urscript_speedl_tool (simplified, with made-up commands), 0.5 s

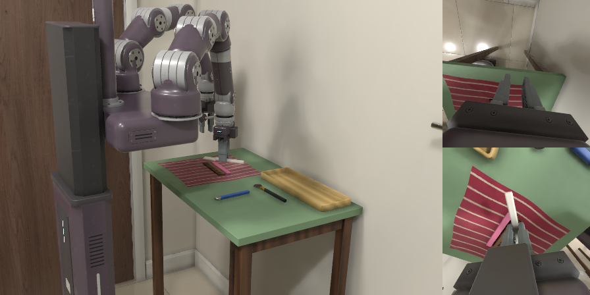R 19 530 1623, 1 100 0, -33 1 -94, 12. L -52 499 1898, 0 100 0, 90 -1 43, 27. Base. Camera 597, 1 29 96, 100 -2 0

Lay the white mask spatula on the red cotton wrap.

right: speedl(in_tool([-0.103, -0.108, 0.022, -0.01, 0.01, 1.39]), a=5)
right: rq_move(235)
left: speedl(in_tool([0.000, 0.000, 0.000, 0.00, 0.00, 0.00]), a=5)
left: rq_move(182)
set_base([0.000, 0.000, 0.000])
